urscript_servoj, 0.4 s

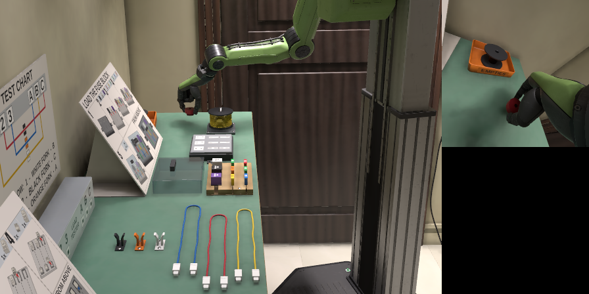R joints -3 29 92 -64 53, 452 -406 851, 0 0 -100, 71 -71 0, 18, tips 15 24 124, 15 69 125, 6 44 69, -10 40 61. Torso joints 835. Base. Camera 768 1626 1527, -19 -91 -37, -98 21 -2
servoj([-0.0506, 0.5009, 1.6033, -1.1183, 0.9224])
rq_move(208)
set_thumb([0.015, 0.024, 0.124])
set_index([0.015, 0.069, 0.125])
set_middle([0.006, 0.044, 0.069])
set_ring([-0.010, 0.040, 0.061])
set_torso([0.835])
set_base([0.000, 0.000, 0.0000])

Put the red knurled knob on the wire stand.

servoj([-0.1273, 0.5403, 1.9118, -1.3839, 1.0039])
rq_move(248)
set_thumb([0.016, 0.035, 0.122])
set_index([0.017, 0.058, 0.122])
set_middle([0.006, 0.044, 0.065])
set_ring([-0.010, 0.041, 0.058])
set_base([0.000, 0.000, 0.0001])
